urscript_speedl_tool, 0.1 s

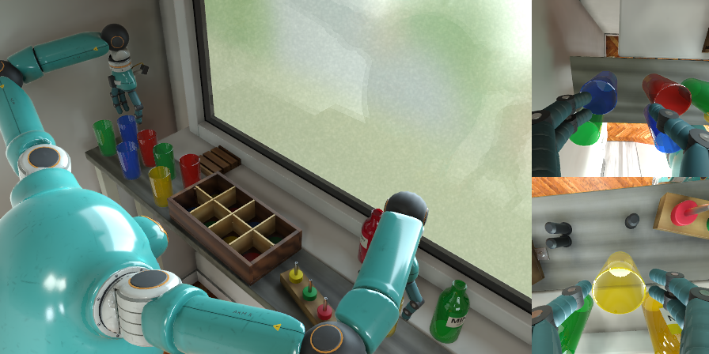R 234 828 647, 1 100 -1, -68 1 74, 69, tips 0 -44 146, 12 43 147, -12 43 147. L -409 781 1296, 0 100 0, 68 0 -73, 69, tips 0 43 145, 12 -42 146, -12 -43 146. Base. Camera 1868, -1 62 78, 100 1 0

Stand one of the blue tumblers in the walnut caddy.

speedl(in_tool([0.000, 0.000, 0.000, 0.00, 0.00, 0.00]), a=5) # right
rq_move(113) # right
set_thumb([0.000, 0.000, 0.000]) # right
set_index([0.000, 0.000, 0.000]) # right
set_middle([0.000, 0.000, 0.000]) # right
speedl(in_tool([-0.003, -0.104, 0.005, 0.00, 0.00, 0.00]), a=5) # left
rq_move(115) # left
set_thumb([0.000, 0.000, 0.000]) # left
set_index([0.000, 0.000, 0.000]) # left
set_middle([0.000, 0.000, 0.000]) # left
set_base([0.000, 0.000, 0.00])
